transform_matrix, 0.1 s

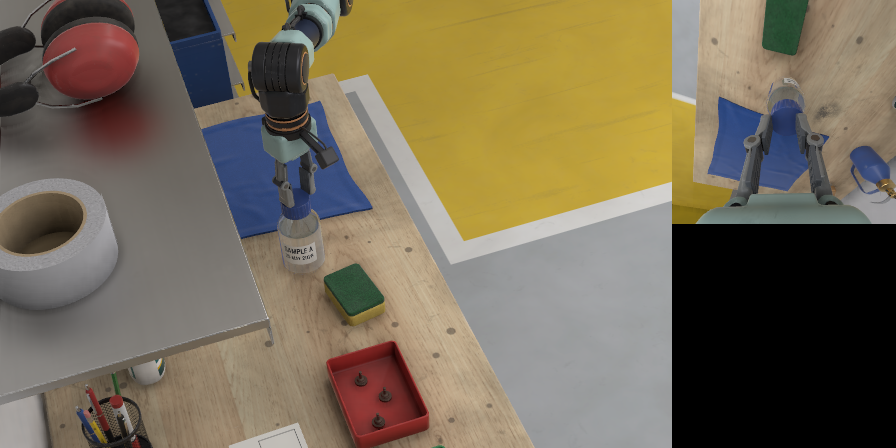R 258 482 157, 1 1 -100, 92 40 2, 30. Base. Camera 504 1769 1321, -17 -70 -69, -95 31 -9
matrix: -0.400 0.916 0.013 0.258 0.916 0.400 0.010 0.482 0.004 0.016 -1.000 0.157; gripper: 0.030
base: 0.000 0.000 0.000

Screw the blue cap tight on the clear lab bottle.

matrix: -0.401 0.916 0.023 0.257 0.916 0.400 0.033 0.482 0.021 0.034 -0.999 0.166; gripper: 0.046
